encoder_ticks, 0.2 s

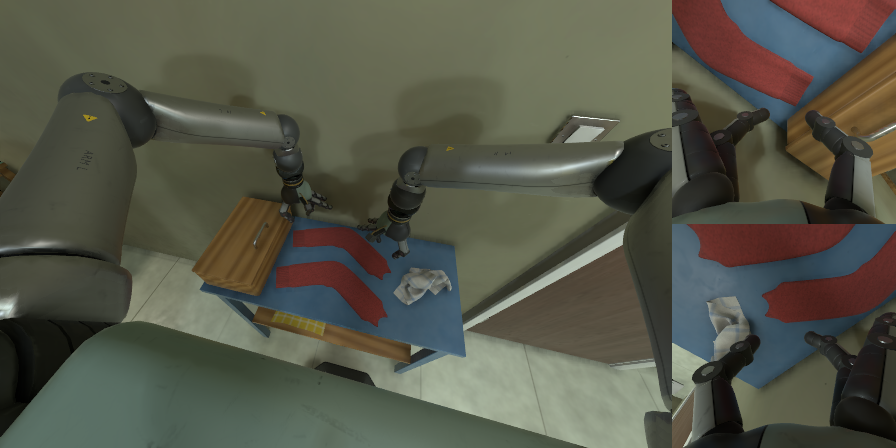R joints 98 15 -114 93 -65 6 117, 528 -47 143, 2 3 -100, 63 78 3, 51, tips 0 -38 145, 23 100 132, 0 32 146, -23 100 132. L joints 103 34 -124 87 -62 12 93, 588 250 144, 1 -2 -100, -65 76 -2, 41, tips 0 35 145, 23 -101 131, 0 -24 146, -23 -101 131. Torso joints 787. Base. Camera 130 19 727, 60 14 -79, 23 -97 0
3168,2218,745,3108,1303,2114,3378,51,0,-38,145,23,100,132,0,32,146,-23,100,132,3218,2439,634,3038,1342,2182,3107,41,0,35,145,23,-101,131,0,-24,146,-23,-101,131,787,0,0,2048

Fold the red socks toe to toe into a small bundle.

3168,2218,745,3108,1303,2114,3378,52,0,-36,145,23,102,130,0,34,147,-23,102,130,3217,2439,634,3038,1342,2183,3107,44,0,32,145,23,-103,129,0,-30,147,-23,-103,129,787,0,0,2048
